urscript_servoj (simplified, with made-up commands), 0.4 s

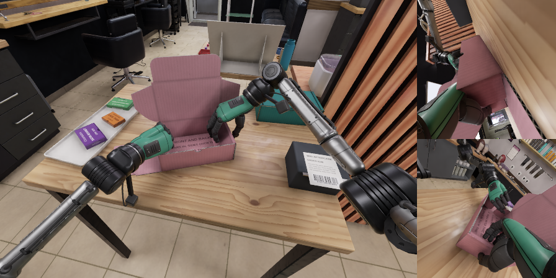R joints 62 25 -34 72 84 -92 -65, 566 -110 43, -1 9 -100, -7 99 9, 32, tips 15 25 124, 21 72 125, 4 73 125, -13 70 122, -28 72 109. L joints 26 36 -34 115 15 -29 -51, 591 88 51, 94 11 -33, -14 99 -8, 0, tips 14 -42 123, 16 -53 125, 6 -45 63, -10 -43 56, -22 -42 51. Torso joints 202. Base. Head -6 34. Camera 161 -10 433, 72 -9 -69, -10 -99 2
right: servoj([1.0794, 0.4369, -0.5973, 1.2560, 1.4575, -1.6034, -1.1398])
right: rq_move(169)
right: set_thumb([0.015, 0.025, 0.124])
right: set_index([0.021, 0.072, 0.125])
right: set_middle([0.004, 0.073, 0.125])
right: set_ring([-0.013, 0.070, 0.122])
right: set_little([-0.028, 0.072, 0.109])
left: servoj([0.4464, 0.6228, -0.6010, 2.0004, 0.2601, -0.5000, -0.8818])
left: rq_move(255)
left: set_thumb([0.014, -0.042, 0.123])
left: set_index([0.016, -0.053, 0.125])
left: set_middle([0.006, -0.045, 0.063])
left: set_ring([-0.010, -0.043, 0.056])
left: set_little([-0.022, -0.042, 0.051])
set_torso([0.202])
set_base([0.000, 0.000, 0.0000])
set_head([-0.1060, 0.5930])

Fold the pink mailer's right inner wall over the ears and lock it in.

right: servoj([1.1036, 0.4301, -0.6590, 1.2528, 1.3769, -1.6098, -1.1175])
right: rq_move(229)
right: set_thumb([0.016, 0.033, 0.122])
right: set_index([0.021, 0.067, 0.124])
right: set_middle([0.004, 0.070, 0.125])
right: set_ring([-0.013, 0.068, 0.121])
right: set_little([-0.027, 0.069, 0.109])
left: servoj([0.4166, 0.6007, -0.5977, 1.9611, 0.2026, -0.4434, -0.8948])
left: set_thumb([0.020, -0.072, 0.107])
left: set_index([0.024, -0.021, 0.107])
left: set_ring([-0.010, -0.044, 0.056])
left: set_little([-0.021, -0.041, 0.052])
set_torso([0.201])
set_base([0.000, 0.000, -0.0002])
